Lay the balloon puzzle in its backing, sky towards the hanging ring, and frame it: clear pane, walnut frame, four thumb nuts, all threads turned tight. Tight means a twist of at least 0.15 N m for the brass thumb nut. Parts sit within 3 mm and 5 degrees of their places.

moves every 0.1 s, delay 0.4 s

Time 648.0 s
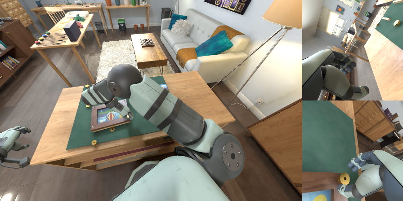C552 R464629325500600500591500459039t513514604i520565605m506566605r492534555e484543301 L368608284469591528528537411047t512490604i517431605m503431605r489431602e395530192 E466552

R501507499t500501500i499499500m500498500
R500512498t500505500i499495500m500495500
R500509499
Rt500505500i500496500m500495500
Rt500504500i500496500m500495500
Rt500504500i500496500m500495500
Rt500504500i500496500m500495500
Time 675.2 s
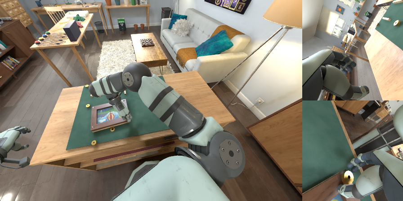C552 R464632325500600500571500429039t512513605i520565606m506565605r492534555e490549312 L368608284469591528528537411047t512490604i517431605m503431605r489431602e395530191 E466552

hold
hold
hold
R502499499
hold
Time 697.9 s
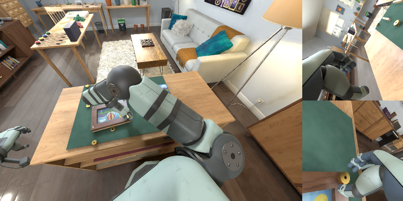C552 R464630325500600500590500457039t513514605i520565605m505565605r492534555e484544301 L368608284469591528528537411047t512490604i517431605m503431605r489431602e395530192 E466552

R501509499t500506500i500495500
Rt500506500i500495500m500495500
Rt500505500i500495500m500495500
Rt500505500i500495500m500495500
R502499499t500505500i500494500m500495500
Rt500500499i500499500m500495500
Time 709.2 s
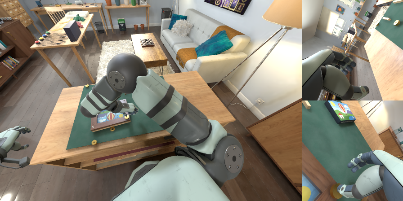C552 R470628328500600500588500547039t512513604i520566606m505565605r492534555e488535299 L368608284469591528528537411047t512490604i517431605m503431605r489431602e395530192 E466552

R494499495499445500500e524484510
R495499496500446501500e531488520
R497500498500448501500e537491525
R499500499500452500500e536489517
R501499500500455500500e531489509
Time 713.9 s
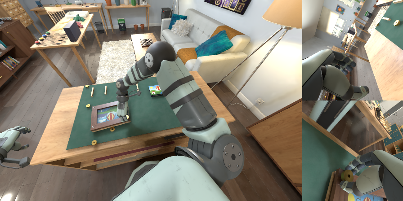C552 R463633324500600500477500403019t512522604i521554606m505554605r492534551e510537323 L368608284469591528528537411047t512490604i517431605m503431605r489431602e395530191 E466552

R501500501501553500500
R501500500501553500500r500501499
R501500500501551500500m500494498e483488485
R501500500501548500500e478494487
R501500500501545500500e469496483
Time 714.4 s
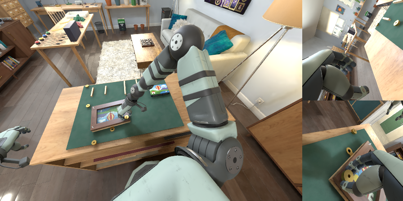C552 R463633324501600499405500468019t512522604i520554606m505554605r492534548e526529324 L368608284469591528528537411047t512490604i517431605m503431605r489431602e394530191 E466552

R501500500501542500500
R501501500501541500500e458504477
R501501500500546500500e462513484
R501500500500550500500e463517485
R501500500501553500500
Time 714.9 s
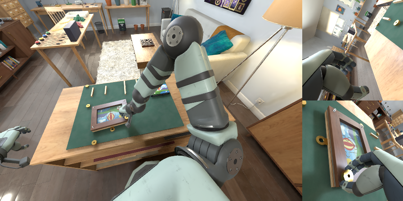C552 R463633325500600500418501557018t512522604i521554606m506554605r492535547e518523316 L368608284469591528528537411047t512490604i517431605m503431605r489431602e395530192 E466552

R501500500501554500500
R501500500501555500500
R501501500501554500500
R501500500500555501500
R501500500500551501500t503510498i499495498m499496499r500501500e483523496
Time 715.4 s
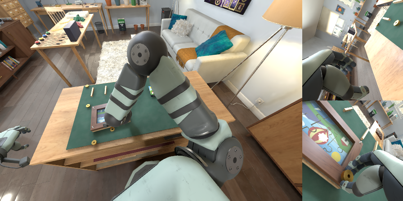C552 R464633325500600500490500600018t512522604i521553606m506553605r492535547e497528305 L368608284469591528528537411047t512490604i517431605m503431605r489431602e395530192 E466552

R500500500500532500500t501503500i500498500m500499500r500501500
R500500500t500499500i500501500m500501500r500499500
Rr500499500
Rt500499500i500501500
Rt501499500m500501500
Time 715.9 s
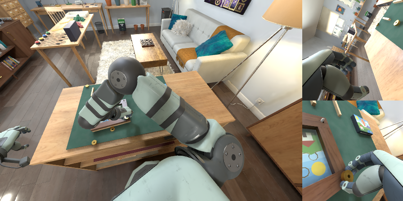C552 R464633325500600500578500562018t512522604i521553606m505553605r492536547e486539300 L368608284469591528528537411047t512490604i517431605m503431605r489431602e395530192 E466552

Rt501497500i500503500m500503500
Rt501494500i499508500m500508500r500500502
Rt501492500i499510499m500511499r500499505
Rt501495500m500508500r500499506
Rm500503500
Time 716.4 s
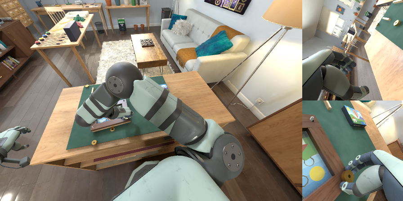C552 R464633325500600500584500554023t511520604i521555606m505556605r492535547e485541300 L368608284469591528528537411047t512490604i517431605m503431605r489431602e395530192 E466552

Ri500501500r500500504
hold
hold
hold
Rt500501500
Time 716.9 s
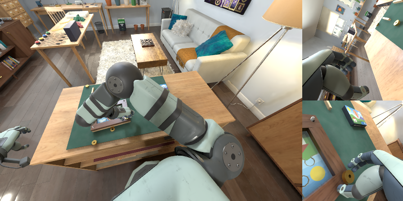C552 R464633325500600500584500554040t513513604i520565605m505566605r492534553e485541300 L368608284469591528528537411047t512490604i517431605m503431605r489431602e395530192 E466552

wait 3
R502495500500477500500
R502491501500454500500
R503488500500445501500
R502490499499445501500
R501494500499444500500
R501498500500445500500
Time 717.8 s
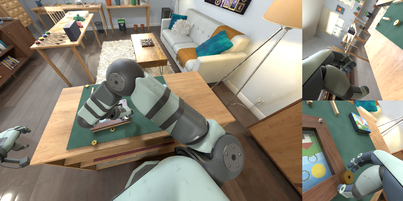C552 R464632325501600500569500572039t513514604i520565605m505565605r492534555e486538299 L368609284469591528528537411047t512490604i517431605m503431605r489431602e395530191 E466552

R501499500500448500500
R502500500499451500500e539489522
R502499500499454501500e537489516
R501498500500457501500e539496521
R500498500500457501500
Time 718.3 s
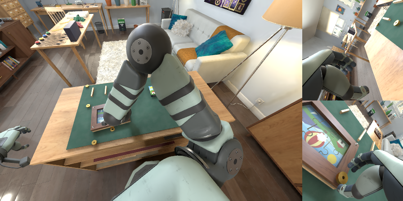C552 R464629325501600500473500596039t513514604i520565605m505565605r492534555e500523303 L368608284469591528528537411047t512490604i517431605m503431605r489431602e395530192 E466552

R500500500500456500500
R501500501500454500500
R501499500500450500500
R500499499500447501500
R500500499499444500500
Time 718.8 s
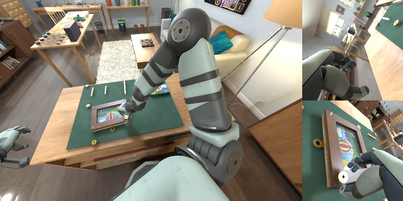C552 R464629325500600500410500544039t513514604i520565605m505565605r492534555e522520315 L368608284469591528528537411047t512490604i517431605m503431605r489431602e395530192 E466552

R501500500499443500500
R501499499500444500500
R501499498500445500500
R502500498500444500500
R502500499499444500500
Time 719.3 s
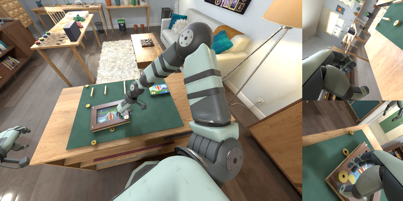C552 R463629325500600500413500451039t513514604i520565605m505565605r492534555e530528325 L368608284469591528528537411047t512490604i517431605m503431605r489431602e394530191 E466552

R501499499499444500500
R501499499500445499500
R502499499500459499500
R502499498500481500500
hold
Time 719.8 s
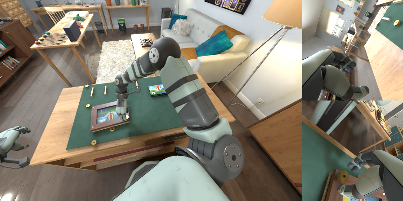C552 R464629325499600500500500400039t513514604i520565605m505565605r492534555e511536322 L368608284469591528528537411047t512490604i517431605m503431605r489431602e395530191 E466552

hold
R502501500
R501504499
R501508499t500501500i500499500m500498500
R501510499t500505500i500495500m500495500
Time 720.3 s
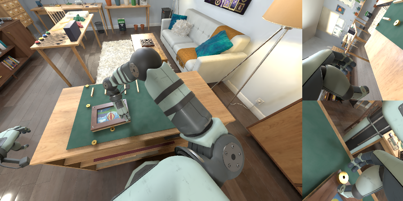C552 R464628325500600500546500411039t513514604i520565605m505565605r492534555e497539315 L368608284469591528528537411047t512490604i517431605m503431605r489431602e395530192 E466552

R502509499
R502505500i500495500m500495500
Rt500504500i500495500m500495500
Rt500504500i500495500m500495500
Ri500495500m500495500
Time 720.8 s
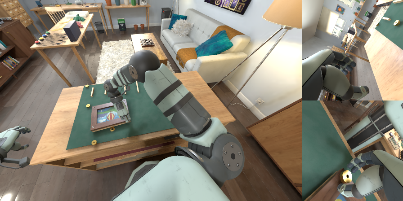C552 R464632325500600500546500411034t513516604i520562605m505562605r492534555e496541315 L368608284469591528528537411047t512490604i517431605m503431605r489431602e395530191 E466552

Rt500504500i500495500m500497500
Rt500504500i499500500m500501500
Rt500501500i500499500m500498500
Rt500505499i499497499m500496499r500500499
R502500499500504500500t500509497i499493498m500492497r500500497
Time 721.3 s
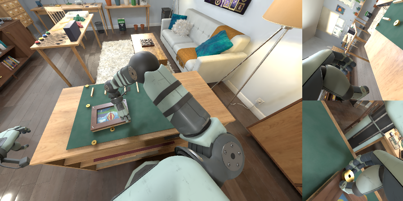C552 R464633325500600500546500411022t513521604i520556605m505556606r492534555e496542315 L368608284469591528528537411047t512490604i517431605m503431605r489431602e395530191 E466552

R502500499500523500500t501512497i499492498
R501500500500543500500
R501499500500554500500t501513497m499493498r500500498
R502499500500555500500r500500498e546488520
R501500500501555500500i499493498r500500498
R501500500501555500500
R501500500501555501500r500500498
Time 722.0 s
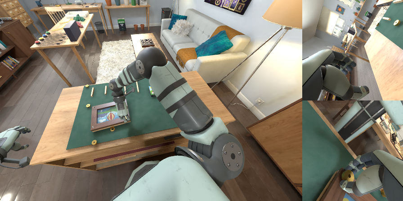C552 R464633325500600500514500401019t513523604i520554605m506555605r492534552e504540320 L368608284469591528528537411047t512490604i517431605m503431605r489431602e395530192 E466552

R501500500501555501500
R501500501500556500500
R501500501500555500500t502512497r500501498
R501500501501551500500
R502500501501548500500e482491488
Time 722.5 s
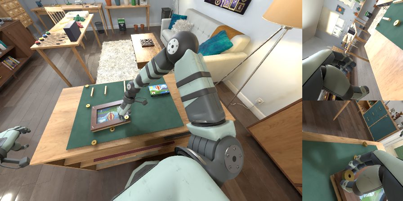C552 R464633324500600500422500437019t512523604i520554605m505555606r492534550e525533327 L368608284469591528528537411047t512490604i517431605m503431605r489431602e394530192 E466552

R502501501501545500500
R502501501501542500500r499501499e458491476
R502500500501540500500e458497477
R502501500500541500500e461508485
R502501501500545500500e460513484
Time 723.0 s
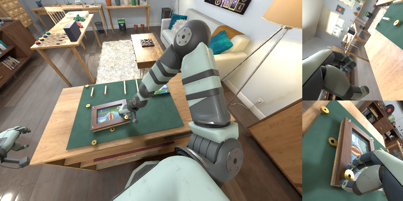C552 R464633324500600500405500531019t513523604i520554605m505555606r492535547e527526322 L368608284469591528528537411047t512490604i517431605m503431605r489431602e395530192 E466552

R502500501500548499500
R501500500501552499500
R501501500501555500500e465519481
R502500500501556500500
R502500501500556500500
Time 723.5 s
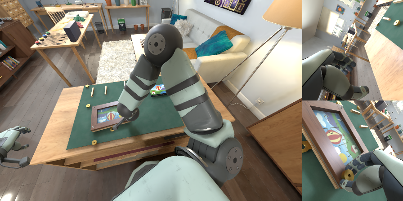C552 R464633325500600499454500589018t514523605i521554605m505554605r491536546e506526312 L368608284469591528528537411047t512490604i517431605m503431605r489431602e395530192 E466552

R502500500500556500500e478524492
R501500500501545500500t500507498i499497499m500497499
R501500499500523500500t500501500i500501500m500499500e491510494
Rt501500500m500501500
Rt501499500i500501500
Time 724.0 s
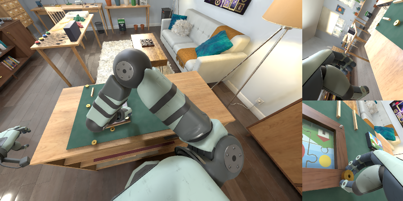C552 R464633325500600500551500586019t513522605i520554605m505554605r491536546e489536303 L368608284469591528528537411047t512490604i517431605m503431605r489431602e395530192 E466552

Ri500501500m500501500
Rt501499500i500501500m500501500
Rt501496500i500505500m500505500
Rt500492500i500509500m500508500r500499504
Rt499493500m500508500
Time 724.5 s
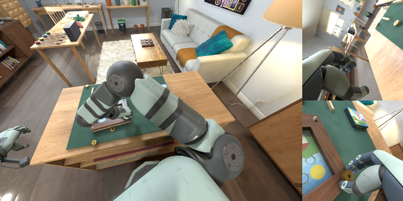C552 R464633325500600500582500558022t513521605i520556605m505556606r491536546e485540300 L368608284469591528528537411047t512490604i517431605m503431605r489431602e395530192 E466552

Rt499496500r501499504
Rr501499505
hold
Ri499500500r500499504
hold
hold
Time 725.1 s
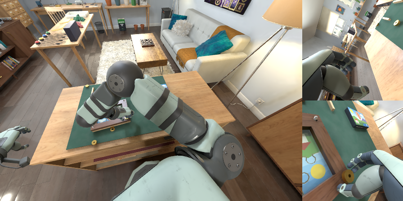C552 R464633325500600499581500558038t513514605i521565605m505564606r491535550e485540300 L368608284469591528528537411047t512490604i517431605m503431605r489431602e395530192 E466552

hold
Lt500504501i501495501m500497500r500504499
Lt500511501i501491501m501491501r501521491
Lt500517500i502484500m501484501r502532475
Lt501516499i502485499m502483500r502530463
Lm501487499r502516464
Lt500505499r501505480
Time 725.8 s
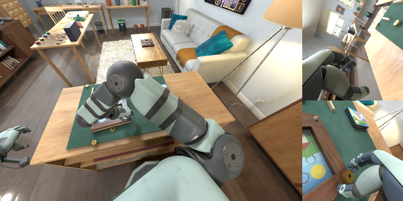C552 R464633325500600499581500558039t513513605i520565605m505565606r492534555e485540300 L368608284469591528528537411051t512492605i518428606m503430605r489433601e395530192 E466552

hold
Lr500500496
R502495500 L511501500499503499500t500492501i500503500m500503500
R502485501 L531507502495511496500t500489501i500506500m500507500
R507477505501496499500e507480491 L546511504491517495500t500487501i500509500m500510500
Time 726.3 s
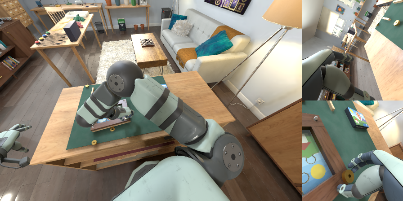C552 R464633325500600499581500558039t513513605i520565605m505565606r492534555e485540300 L368608284469591528528537411081t513510603i520413605m505410605r492467559e395530192 E466552

R517477514501490498500e513474493 L551512504490518494500i500508499m500511500
R527482522500484497500 L552513504490518494500i500508499m500511500
R534488529500479496500 L552513505490519494500t500496498i500509500m500511500
R538491531501477495500 L551513505490519495500t500494499i500506500m500511500
R539492531502477495500 L550513505489519495500t500495500i500506500m500505500
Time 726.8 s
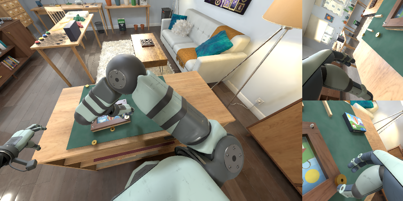C552 R466627326501600500579499562039t513513605i520565605m505565606r492534555e487535299 L382612285479595524513527405067t512499606i520421606m505418605r492467556e396528194 E466552

R541492530502477496500 L549514504490518495500t500495500i500505500m500504500
R542492528503477496500 L545515504491516496500t500499500i500501500m501500500
R544491525504478496500 L536517503493513497500t500493500i500502500m500504500r500500499
R546491522504480495500 L525521502495509498500t500499500m500501500r500499500
R547491519504481495500 L514523501497505499500i500501500
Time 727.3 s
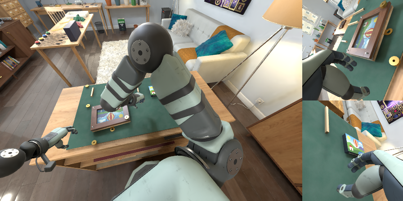C552 R484621342509600504548492587039t513513605i520565605m505565606r492534555e501523303 L410620287495599509480508402047t512492604i520432605m505432605r492467556e398524208 E466552

R547491516504482496500 L505523500t500499500
R549491513505483496500e563494511 L501518499t500499500
R551490511505484496500e576499508 L500509499r500501500
R544492508504486497500
R527495504503491498500
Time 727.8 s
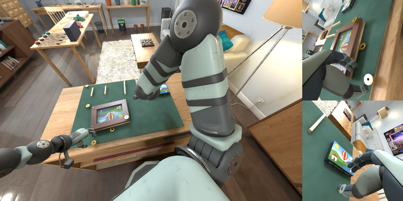C552 R508617355513598515510484598039t513513605i520565605m505565606r492534555e521515308 L424631288500600499463499407042t512488604i520434605m505434605r492466556e398527224 E466552

R514497502502495499500
R509497502502497499500
R509498501501497499500
R511498501501497499500
R512497501502497499500
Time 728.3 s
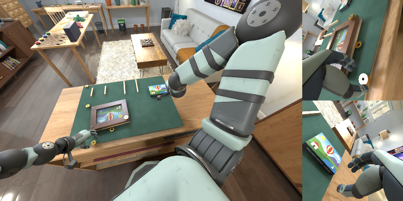C552 R528613360513596525485477596039t513513605i520565605m505565606r492534555e556514311 L423635288500600500463500407041t513487604i520434605m505434605r492467556e395530227 E466552

R511500500501497499500e511499492
R509504499499496499500e476479487
R510498501501496499500e446466481
R518491504503494500500e470478481
R528490505504491500500e503493486
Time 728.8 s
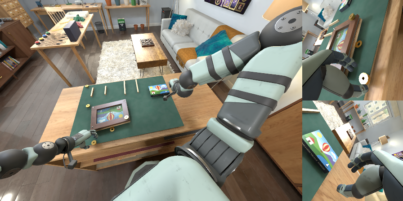C552 R534612361513595528479475595039t513513605i520565605m505565606r492534555e570518308 L424635288500600499463500407041t513487604i520434605m505434605r492467556e396530227 E466552

R537492507505489500500e515501495
R545492509506487500500e519507502
R546492510506486499500e522511505
R528494505504490499500e515508504
R509497500
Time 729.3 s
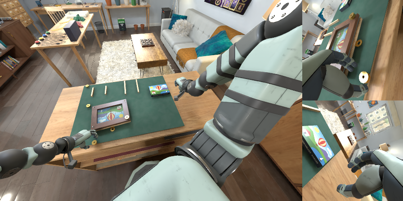C552 R545611363511594533468472591039t513513605i520565605m505565606r492534555e561508300 L424635288500600500463500407041t513487604i520434605m505434605r492467556e397530227 E466552

R500498499
hold
hold
hold
R500500498
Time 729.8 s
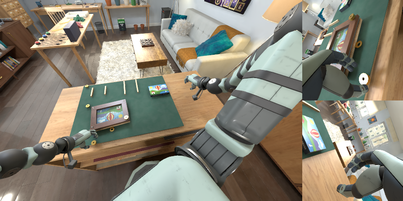C552 R559608367506591540454467582039t513513605i520565605m505565606r492534555e568511300 L423635288500600499464500407041t513487604i520434605m505434605r492467556e396530227 E466552

R499499497
R499499498
hold
hold
hold
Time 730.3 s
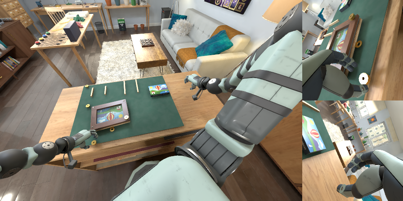C552 R559608367506591540454467582039t513513605i520565605m505565606r492534555e568511300 L423635288500600499464500407041t513487604i520434605m505434605r492467556e396530227 E466552

L499505500
L498511502
L498513502
L499512501
L499511499
R500499498 L500510498
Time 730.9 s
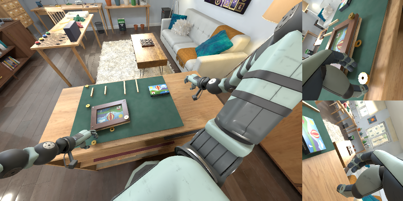C552 R559608367506591540454467582039t513513605i520565605m505565606r492534555e568511300 L423637289500600499464499407041t513487604i520434605m505434605r492467556e396531228 E466552

hold
L500501499
hold
hold
L500502499
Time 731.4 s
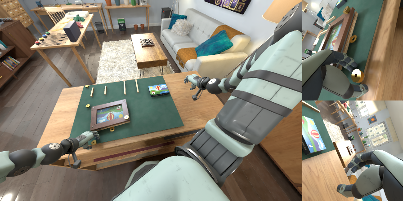C552 R559608367506591540454467582039t513513605i520565605m505565606r492534555e568511300 L423643289500600500463500407040t513487604i520434605m505434605r492467556e394536231 E466552

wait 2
L499499499t500498500i500501500m500501500
L499496499t500495500i500505500m500504500
L500496499i500505500
L501497499500501500500t500496500i500505500m500504500
Lt500496500i500504500m500504500
Lt500496500i500504500m500504500
L500500499t500496500i500504500m500504500
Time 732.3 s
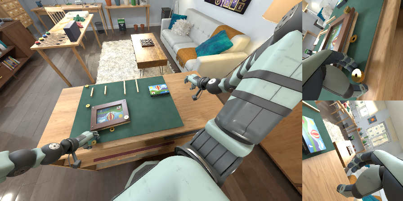C552 R559608367506591540454467582039t513513605i520565605m505565606r492534555e568511300 L423642289500600500464500407037t513486604i520436605m505436605r492467556e394536231 E466552

Lt500496500i500504500m500504500
Lt500496500i500504500m500504500
Lt500501500i500499500m500504500
Lt500499500i500501500m501500500
Lt501493498i500503499m500502499r500499499
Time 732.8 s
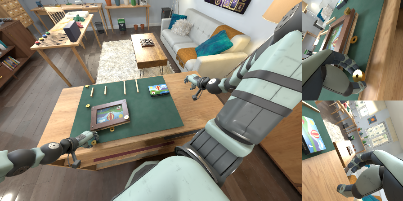C552 R559608367506591540454467582039t513513605i520565605m505565606r492534555e568511300 L423642289500600499463500407025t513480604i520443605m505442605r492467556e394536231 E466552

Lt501488497i499505499m500503499r500500497
Lt501490498
Li499505499m500504499r500500498
Lt501491498m500504498r500500498
L499500499r500500498
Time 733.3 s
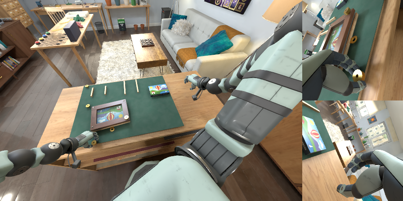C552 R559608367506591540454467582039t513513605i520565605m505565606r492534555e568511300 L423642289500600499463500407022t513479605i520445605m506444605r492466555e394536231 E466552

Lr500500498
Lt501490497r500500498
Li499506498r500500498
Lr500499498
Lt501490497m500505498r500499498
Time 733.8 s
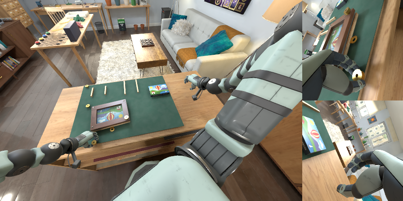C552 R559608367506591540454467582039t513513605i520565605m505565606r492534555e568511300 L423642289500600499463500407020t513477604i520445605m505445605r492466552e394536231 E466552

L500495499t501489497
L500486499r500499499e501492491
L500476500t501488497r500499499
L499468502
L498464506500496500500r500499499
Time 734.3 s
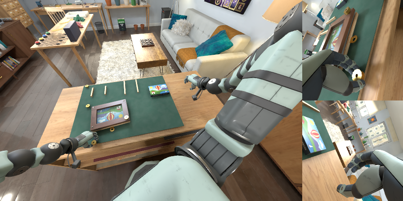C552 R559608367506591540454467582039t513513605i520565605m505565606r492534555e568511300 L423642289500600499463500407020t513477604i520445605m505445605r492466549e394536231 E466552

L496463513500491500500i499507498
L494470521500483500500t501487497m499505498
L491482529500475500500
L491497531500472500500
L491507530500472500500
